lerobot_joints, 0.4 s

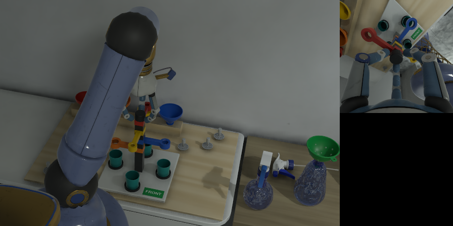R joints 55 22 58 116 -22 54 -172, 446 -42 236, 1 0 -100, -99 -12 -1, 35, tips 0 -26 147, 22 13 146, -22 13 147. Torso joints 589. Base. Camera -650 -339 1140, 77 15 -62, 23 -97 5
{"j1.pos": 55.4, "j2.pos": 21.6, "j3.pos": 58.3, "j4.pos": 115.6, "j5.pos": -22.4, "j6.pos": 54.4, "j7.pos": -172.5, "grip.pos": 25, "thumb_x.pos": 0.0, "thumb_y.pos": -25.7, "thumb_z.pos": 146.8, "index_x.pos": 21.8, "index_y.pos": 13.3, "index_z.pos": 146.1, "middle_x.pos": -21.9, "middle_y.pos": 12.5, "middle_z.pos": 146.6, "t1.pos": 588.5, "forward.pos": 0.0, "left.pos": 0.0, "turn_left.pos": 0.0}

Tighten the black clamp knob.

{"j1.pos": 55.3, "j2.pos": 21.6, "j3.pos": 58.2, "j4.pos": 115.6, "j5.pos": -22.4, "j6.pos": 54.4, "j7.pos": -172.3, "grip.pos": 8, "thumb_x.pos": 0.0, "thumb_y.pos": -19.1, "thumb_z.pos": 146.8, "index_x.pos": 17.2, "index_y.pos": 9.9, "index_z.pos": 146.4, "middle_x.pos": -16.8, "middle_y.pos": 9.2, "middle_z.pos": 146.7, "t1.pos": 588.5, "forward.pos": 0.0, "left.pos": 0.0, "turn_left.pos": 0.0}
